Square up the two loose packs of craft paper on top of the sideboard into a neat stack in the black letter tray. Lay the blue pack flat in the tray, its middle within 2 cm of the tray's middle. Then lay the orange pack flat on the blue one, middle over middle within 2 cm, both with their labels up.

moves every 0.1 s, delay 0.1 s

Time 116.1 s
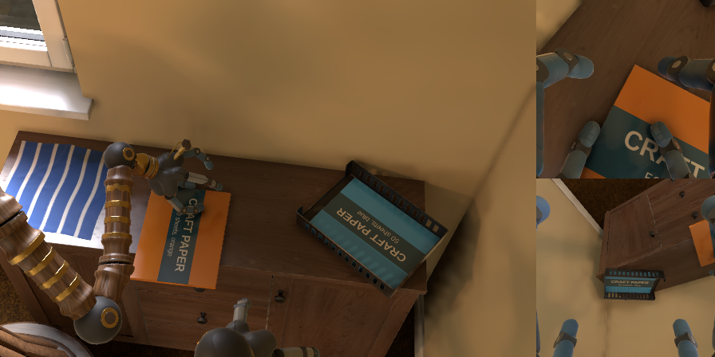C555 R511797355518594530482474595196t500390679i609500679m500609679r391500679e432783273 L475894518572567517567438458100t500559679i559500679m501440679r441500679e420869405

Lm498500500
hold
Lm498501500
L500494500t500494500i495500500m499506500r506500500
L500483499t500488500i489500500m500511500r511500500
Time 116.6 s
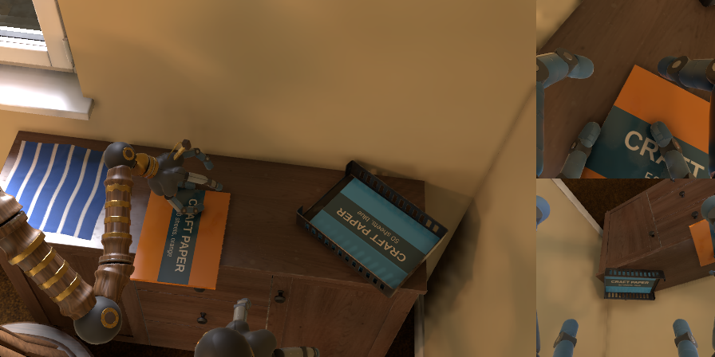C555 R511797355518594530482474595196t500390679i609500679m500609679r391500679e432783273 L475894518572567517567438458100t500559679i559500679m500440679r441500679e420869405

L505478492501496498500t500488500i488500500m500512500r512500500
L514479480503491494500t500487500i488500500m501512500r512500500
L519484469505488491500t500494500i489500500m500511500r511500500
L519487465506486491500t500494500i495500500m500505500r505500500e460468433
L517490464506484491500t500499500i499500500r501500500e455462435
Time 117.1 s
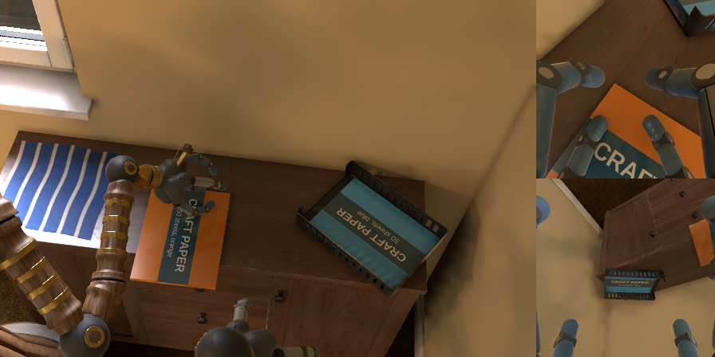C555 R511797355518594530482474595196t500390679i609500679m500609679r391500679e432783273 L482884509575559530566434464066t500543679i543500679m500457679r457500679e417860390

L515492462506483492500t500493498i492500497m500508497r508500497e451460440
L511494460506483494500t500499500i498500500m500502500r502500500e449460447
L507494460507483495500t500495498i494500498m500507498r507500498
L502496460507483496500t500502500i502500501m500499501r498500501
L496498459506482497500t500502501
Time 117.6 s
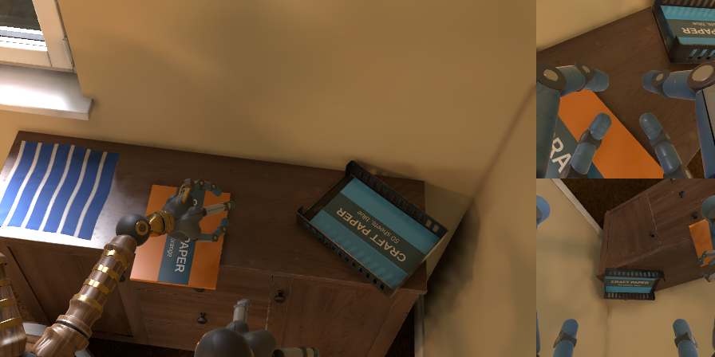C555 R511797355518594530482473595196t500390679i609500679m500609679r391500679e432783274 L488880491570546554566429475057t500538678i538500678m500461678r462500678e392840360

L491500458505482499500
L487501458504482500500t500501501i501500501
L484503460503482500500
L480505461503481501500
L477506462502481502500
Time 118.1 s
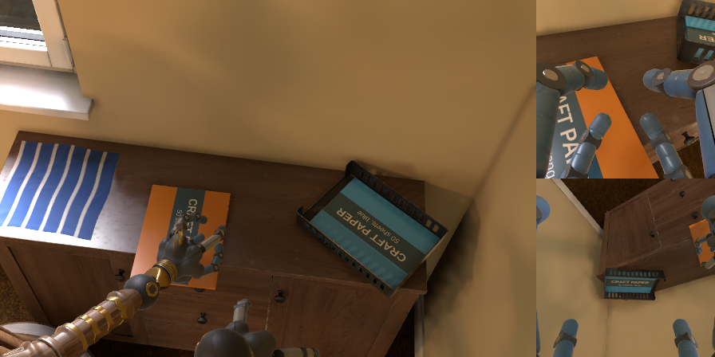C555 R511797355518594530482473595196t500390679i609500679m500609679r391500679e432783274 L481880468547538579570429493059t500540679i540500679m500461678r460500679e384804348

L476507463502481502500e518460507
L476509466502480502500e522473509
L477509469502480502500e523485509
L479509472503480502500e518502506
L481509475503481502500e512518503
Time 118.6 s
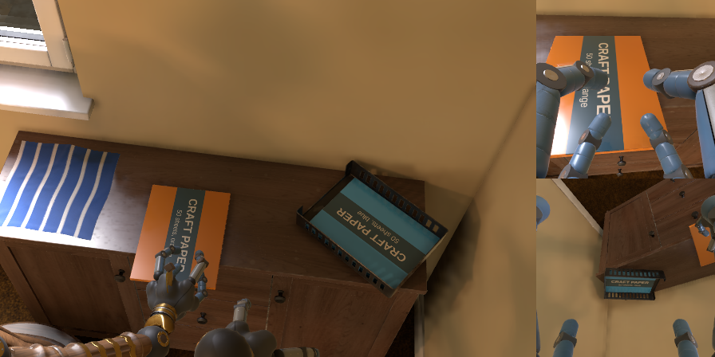C555 R511797355518594530482473595196t500390679i609500679m500609679r391500679e432783274 L468884449516535592570430514059t500540679i540500679m500461679r460500679e390785350

L482511478504481503500e509527502
L484510481504481503500e514531504
Re502501502 L486511483505481503500e517535506
L489514484506482503500e518542509
L490521486508485504500e519551512
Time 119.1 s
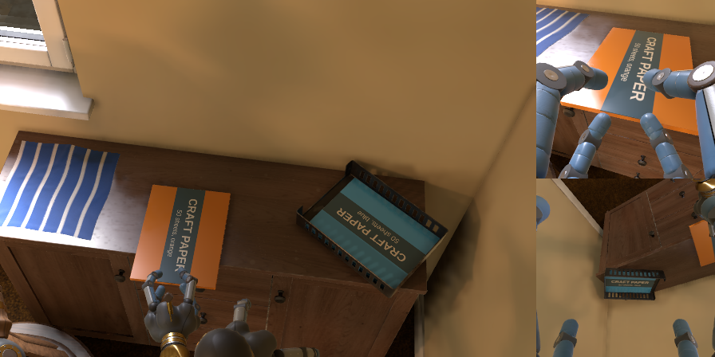C555 R511797355518594530482473595196t500390679i609500679m500609679r391500679e432783274 L459889438483527595565431531059t500540679i540500679m500461679r460500679e394798352

L493531492511490505500
L496537496513495505500
L498534499512498504500e507561520
L498526501508499503500e500551517
L497514502504500501500
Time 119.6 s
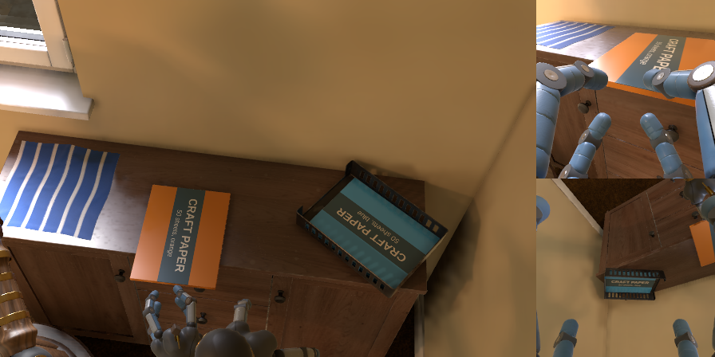C555 R511797355518594530482473595196t500390679i609500679m500609679r391500679e432783274 L457903434471507595566430526059t500540679i540500679m500461679r460500679e400827359

L498505501501500500500
hold
hold
hold
L499500503
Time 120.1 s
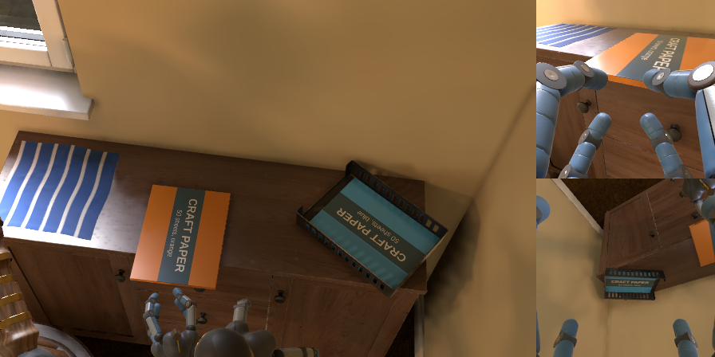C555 R511797355518594530482473595196t500390679i609500679m500609679r391500679e432783274 L456906434471503596567429523059t500540679i540500679m500461679r460500679e399834361

L500499511e499509503
L502499520e498515505
L503499527e501512506
L503500529t500497500i497500500m500502500r502500500
L503500529t500494500i495500500m500504500r504500500
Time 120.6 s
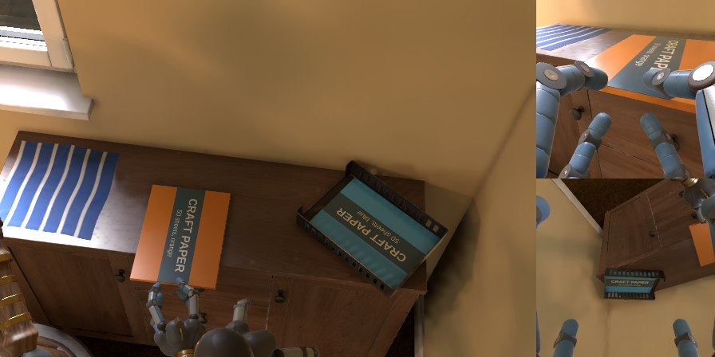C555 R511797355518594530482473595196t500390679i609500679m500609679r391500679e432783274 L458906443470503595567429523059t500540679i540500679m500461679r460500679e398837362

L503500529i495500500r504500500
L503499527t500494500i495500500m500504500r504500500
L502499523t500495500i495500500m500504500r504500500
L501499514t500495500i495500500m500504500r504500500
Lt500494500i495500500m500504500r504500500
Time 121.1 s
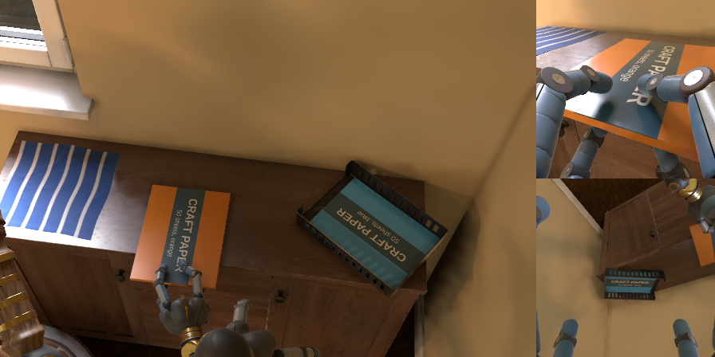C555 R511797355518594530482473595196t500390679i609500679m500609679r391500679e432783274 L459906456470503595567429524046t500532679i533500679m500466679r465500679e401840365

Lt500495500i495500500m500504500r505500500
Lt500494500i494500500m500504500r505500500
Lt500494500i494500500m500505500r505500500
Lt500494500i494500500m500505500r505500500
Lt500494500i494500500m500505500r505500500
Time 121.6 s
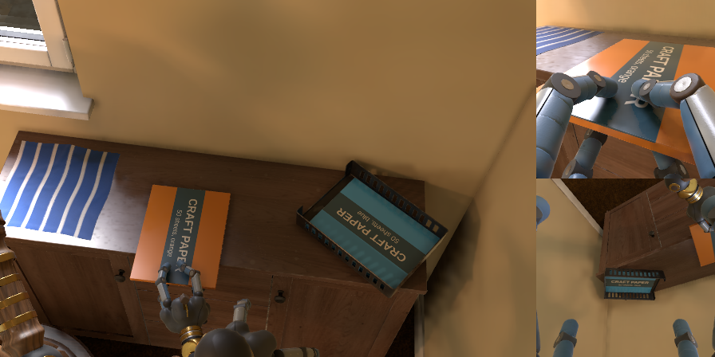C555 R511797355518594530482473595196t500390679i609500679m500609679r391500679e432783274 L459906457471504596567429523030t500522679i525500679m500472679r473500679e401840365

Lt500499499i494500499m500505500r505500500
Li494500499m500505500r505500500
Lt500501499i499500499m500505500r505500500
Lm500505500r505500500
Lm500505500r505500500
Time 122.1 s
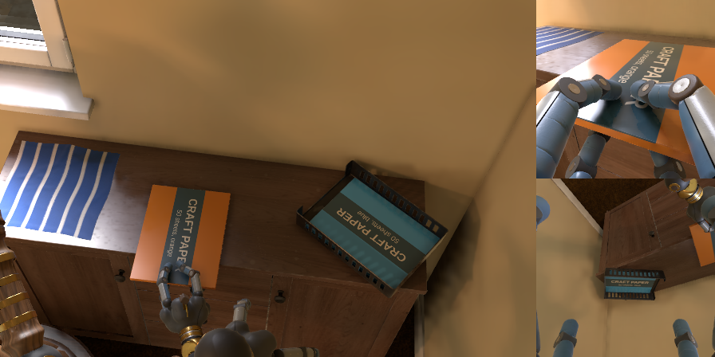C555 R511797355518594530482473595196t500390679i609500679m500609679r391500679e432783274 L459906457471504596567429523023t500521679i520500680m500479679r479500679e401840365

L499499501m500505500r506500500
L499492501m500501499r502500499e503494498
L499484501t500488494i483499491m501517490r517500490e502489495
L499474501t500477486i468500479m501532477r532501477e499485493
L499466500t500469478i457499465m501543464r544502463e497481491
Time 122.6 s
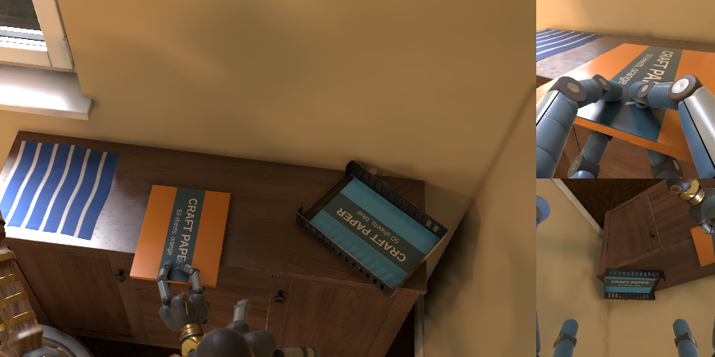C555 R511797355518594530482473595196t500390679i609500679m500609679r391500679e432783274 L459902457471504596567430523014t500518678i517502677m498484678r484497678e401837363

L499457500t500472480i462496469m503541466r541504465e496476489
L499452501i467492473m503540467r540506467e495473488
L499450501t500475482i467490474r539508468e495473489
L499452501i467488474m500539468r538510468e496475491
L500460500t500475482i466486473m498539468r537512469e497481494
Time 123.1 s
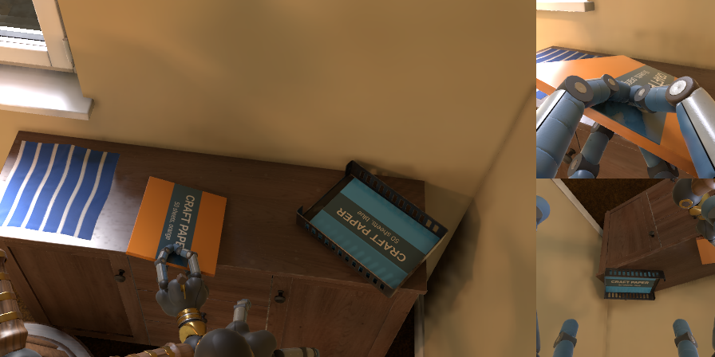C555 R511797355518594530482473595196t500390679i609500679m500609679r391500679e432783274 L459881457471505595567430524008t500515676i513508674m501487676r488493676e397823356

L500470501i465483472m496538469r536514470e499488497
L499483501i465482471r536516469
L499494501t500475481i465481471r536517469
Li465480471m495538468
Lt500474481i465479471r536519469
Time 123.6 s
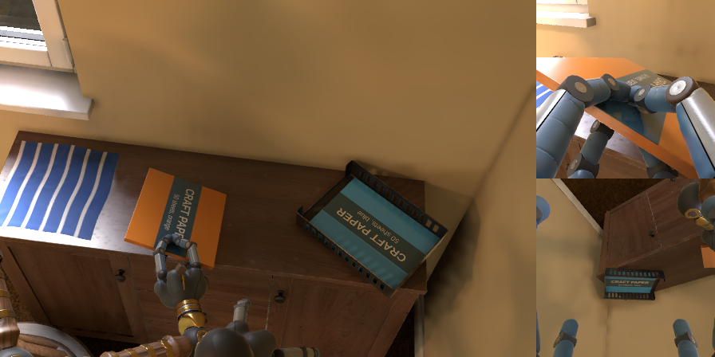C555 R511797355518594530482473595196t500390679i609500679m500609679r391500679e432783274 L459868457471505595567430524008t500515676i513509675m502487676r489492675e395814354

L499498502502501500500
L502493504501504499500i465477471r536521469
L506487507500507498500i465476471m494539469
L510480511498512497500t500474480i465475470r536523469
L514475515497515496500i465474470m494539468
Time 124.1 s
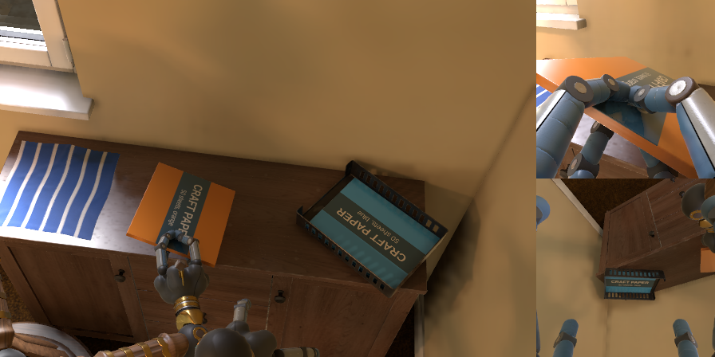C555 R511797355518594530482473595196t500390679i609500679m500609679r391500679e432783274 L462864459478507597568429520008t500514675i513508675m501487676r489492675e393813352

L517473516496517496500i466473470r536524468
L520475516496518496500e484483493
L524477516497519496500t500473479i466472470r536526468
L528479516498519496500
L532482517498518496500m494539468r536527468
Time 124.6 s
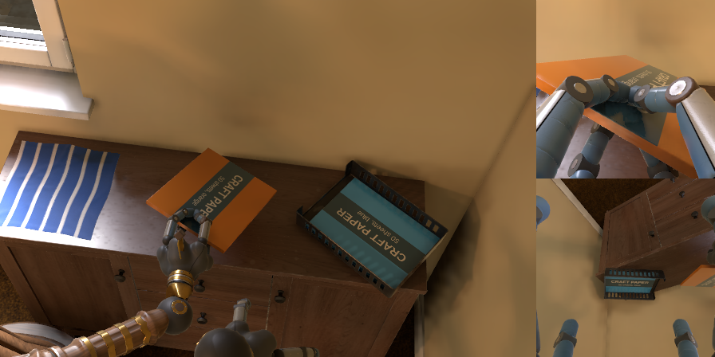C555 R511797355518594530482473595196t500390679i609500679m500609679r391500679e432783274 L475852467510516598567426505008t500514675i513507675m501487676r489492676e384803348

L535485518498519497500
L539488518499519496500
L543491517500519496500
L546495517501519496500
L546498517501519495500t500472478m493539468
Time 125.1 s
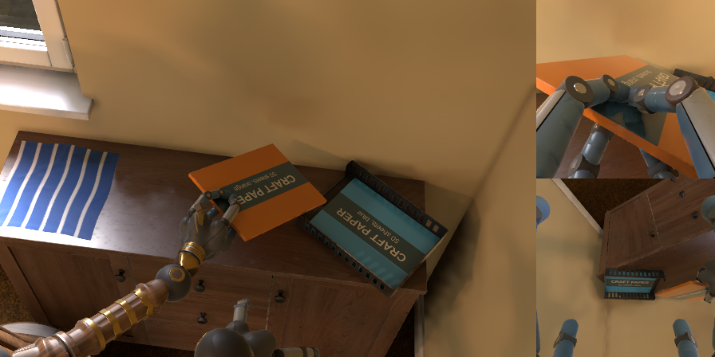C555 R511797355518594530482473595196t500390679i609500679m500609679r391500679e432783274 L497846476542519588562423487008t500514675i513507675m501487676r488492676e388803350

L547501517501519495500
L547503516501518495500
L547505517501518495500
L547506517501518494500
L546509517501519494500e530553534
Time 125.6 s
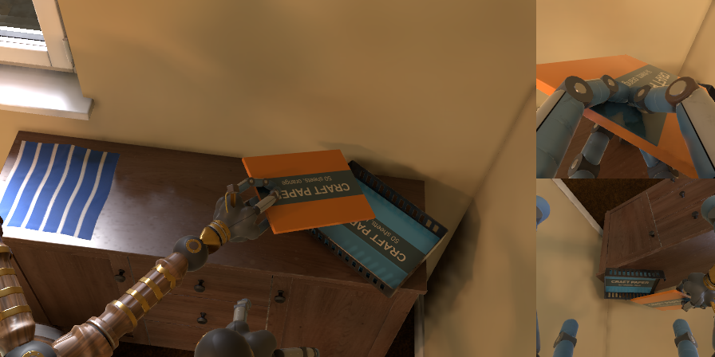C555 R511797355518594530482473595196t500390679i609500679m500609679r391500679e432783274 L525848484569515570550420468008t500514675i513507675m501487676r488492676e403818358

L545510518500519494500e529555539
L543511518500519495500t500471477i466473471m492539468e528556545
L542512518500519495500e526556550
L538512518499519494500e525552554
L534512519499520495500e524546557
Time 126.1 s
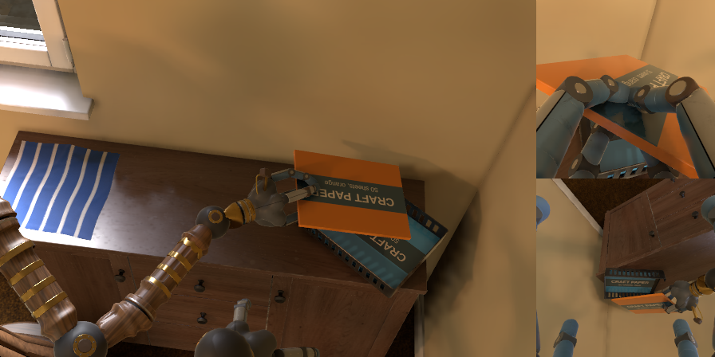C555 R511797355518594530482473595196t500390679i609500679m500609679r391500679e432783273 L550854492589511543532417455008t500514675i512507675m500487676r488492676e420842378

L529512519499520496500e523539559
L526513519498519496500e522533560
L522512519497519496500t500471476i467473472m491539468
L519512519497520497500
L516511519498520498500t501475480i469474475m492538469r538512468
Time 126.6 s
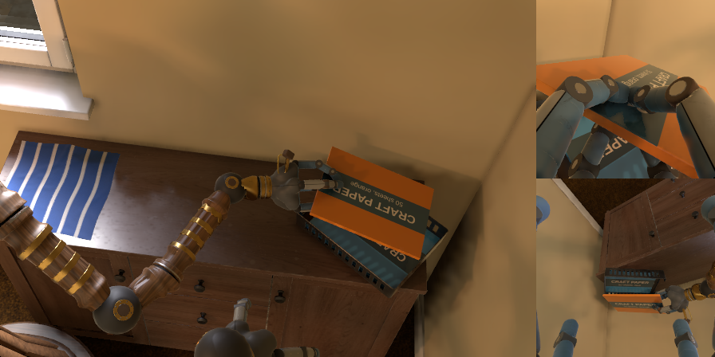C555 R511797355518594530482474595196t500390679i609500679m500609679r391500679e432783273 L566862501599508510512414450008t500514675i512507675m500487676r488492676e432858407

L513511519498519498500
L510511519497519499500t501476482i471475477r538508468
L508509518497518499500
L505506515498515499500
L503503510498511499500
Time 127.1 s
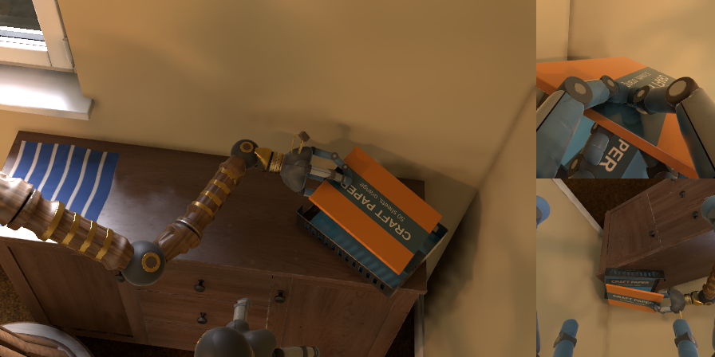C555 R511797356518594530482474595196t500390679i609500679m500609679r391500679e432783273 L573868508597510479498413450008t500513675i513506675m501486677r488491676e443860438

L500500505t501476482
hold
L499497499498500498500t501476481m491539469
Lt501476481
L499498500498500498500t501476481i471476478
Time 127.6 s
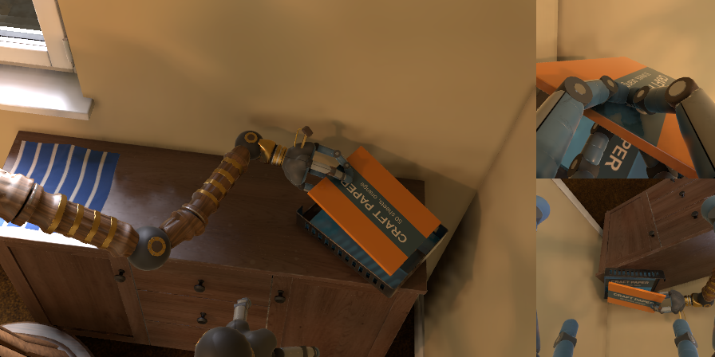C555 R511797356518594530482474595196t500390679i609500679m500609679r391500679e432783273 L574870511595509469493412452008t500513674i513506675m500485677r488491676e445858448

Lt501476481
Lt501476481
L502501498502500500500t501476481
L506506495505500502500t501476481i472476478
L508511493506500504500t501476481m490539469
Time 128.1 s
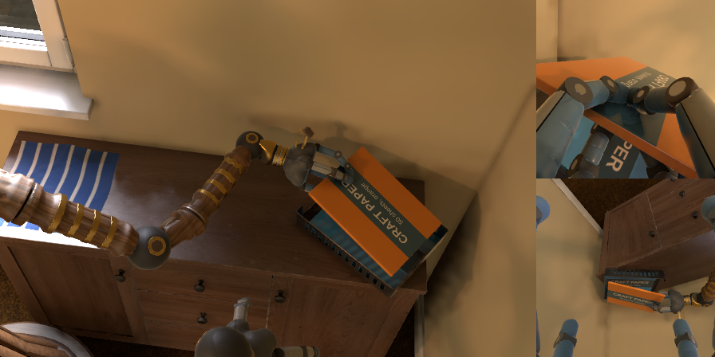C555 R511797356518594529482474595196t500390679i609500679m500609679r391500679e432783273 L575871510595511470494414450008t500513674i513506675m500485677r488491676e445858448

L507515492506500505500t501481487i477483484m497531479r530505478
L504515494504500503500t500493496i492496496m497511494r511503494
L501513497502500502500t500501500i501500500m499500500r499500500
L500509501503501502500t500501500m499499500
L501508503506502503500t500501499i502499499m500499499r499501499
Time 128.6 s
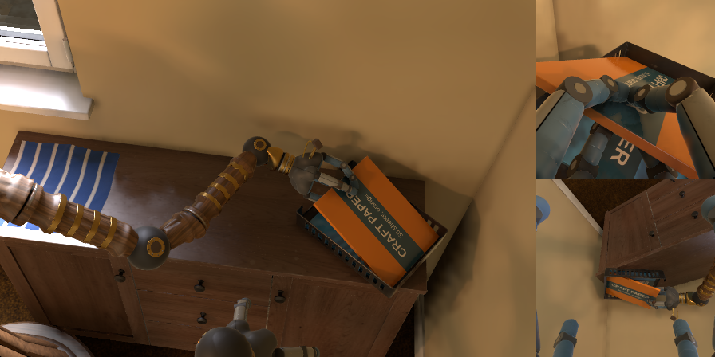C555 R511797356518594529482474595196t500390679i609500679m500609679r391500679e432783273 L578880508593521471500418442012t500515676i514507676m501483678r486490677e445860448

L501508505508502505500t500501499i502499500m500499499r499501499
L501509506509502506500t500506500i507499501m500494499r494503500
L501509505510502507500t500514502i514497502m500486500r483505501
L501509506511502507500t500520503i520496502m501478500r475506501
L502507504509502506500t500522503i522496503m501472500r469507501
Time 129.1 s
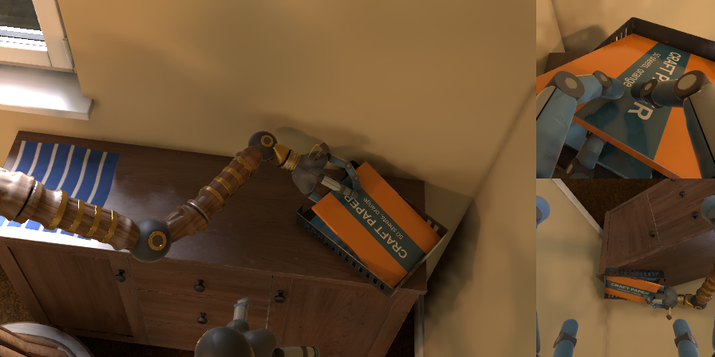C555 R511797356518594529482474595196t500390679i609500679m500609679r391500679e432783273 L579886511589535471505429430033t500525676i524504676m500473678r474491677e445859453

L501505504507502504500t500521502i522497502m501470499r468508499
L499501502504501502500t500520501i521498501m500477499r469509497
Lt500519500i520499500m500486501r471509496
Lt500517500i518499500m500491502r475507496
Lt500509500m500496502r483505498
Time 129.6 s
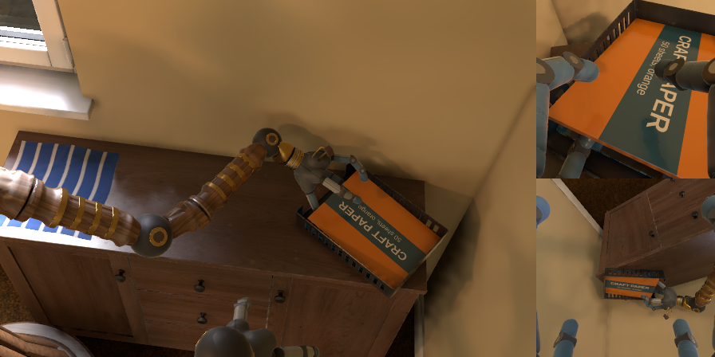C555 R511797356518594529482474595196t500390679i609500679m500609679r391500679e432783273 L580889512587542473507436423100t500558679i556500679m500438678r428503675e446858456

Lt500504500r493502500
L500499499500500502500r500501502
L500500499501500505500i501500500r505500503
L501500499502499509500r508499504
L502500500504499513500r511499504
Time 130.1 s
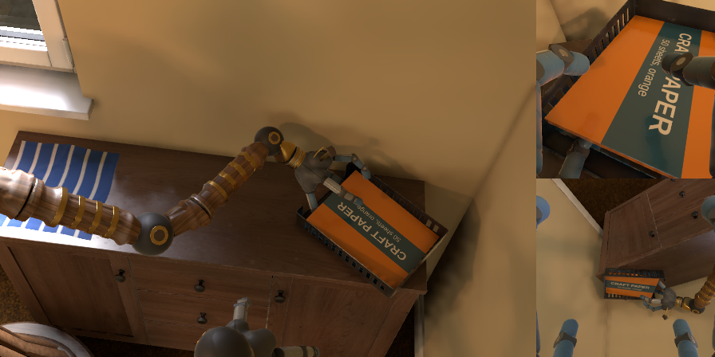C555 R511797356518594529482474595196t500390679i609500679m500609679r391500679e432783273 L580889512584546473509437423110t500565679i564500679m500435679r420506676e447857457

L503500501505499516500r512498503
L503500501505499517500r511497502
L502500501505499517500r509497501
L500499501505499515500r508497501
L498498502504500513500
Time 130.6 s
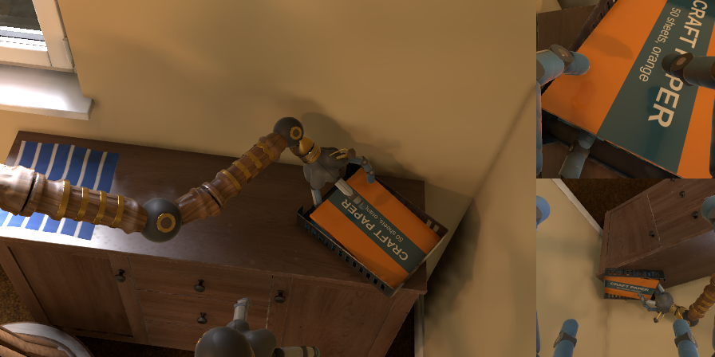C555 R511797356518594529482474595196t500390679i609500679m500609679r391500679e432783273 L581891513568570478526449418110t500565679i564500679m500435679r434500679e452848462

L493499506503500509500r505500500
L489498508502499506500r503501500
L486499509501499504500r501501499
L486498509501500503500r500502499
L486499509501500503500
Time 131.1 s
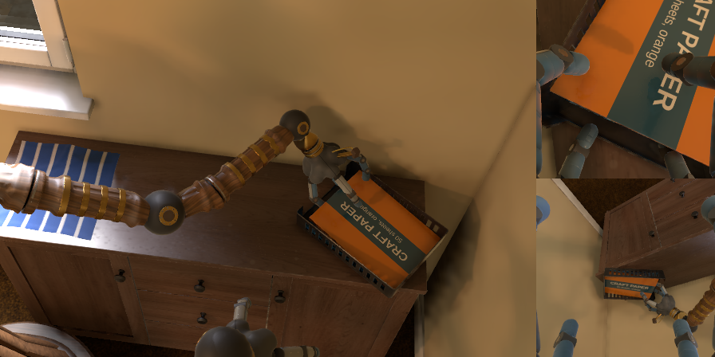C555 R511797356518594529482474595196t500390679i609500679m500609679r391500679e432783273 L577892516559579482532456416110t500565679i564500679m500435679r438498680e453845465

L487498509500500504500r500503500
L486498509500500504500r500503500
L486494508e501496502
L488484505500500499500r499500500
L489471501499500496500r498499500
